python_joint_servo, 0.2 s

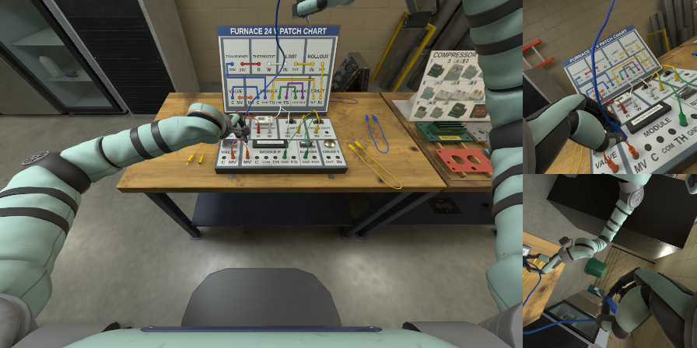R joints 81 55 -25 99 131 -76 -61, 503 -66 496, 73 50 -47, -57 82 0, 3, tips 15 27 90, 16 48 91, 6 38 53. L joints 66 46 -58 109 57 -80 108, 553 57 184, 17 -33 -93, -99 -3 -17, 4, tips 12 -29 104, 21 -47 106, 5 -43 105. Torso joints 274. Base. Head 0 49. Camera 120 0 572, 58 0 -81, 0 -100 0
right.servo_j([1.405, 0.954, -0.444, 1.727, 2.279, -1.322, -1.070])
right.gripper.move(0.003)
right.move_thumb(0.015, 0.027, 0.090)
right.move_index(0.016, 0.048, 0.091)
right.move_middle(0.006, 0.038, 0.053)
left.servo_j([1.155, 0.809, -1.007, 1.903, 0.995, -1.395, 1.878])
left.gripper.move(0.004)
left.move_thumb(0.012, -0.029, 0.104)
left.move_index(0.021, -0.047, 0.106)
left.move_middle(0.005, -0.043, 0.105)
torso.move(0.274)
base.move(0.000, 0.000, 0.000)
head.move(0.000, 0.851)

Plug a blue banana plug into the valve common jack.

right.servo_j([1.266, 0.951, -0.428, 1.818, 2.214, -1.263, -1.119])
right.gripper.move(0.000)
right.move_thumb(0.015, 0.035, 0.087)
right.move_index(0.017, 0.041, 0.089)
right.move_middle(0.006, 0.038, 0.052)
left.servo_j([1.129, 0.914, -0.991, 1.906, 1.034, -1.295, 1.765])
left.gripper.move(0.000)
left.move_thumb(0.016, -0.043, 0.099)
left.move_index(0.018, -0.037, 0.101)
left.move_middle(0.005, -0.041, 0.104)
head.move(0.001, 0.849)
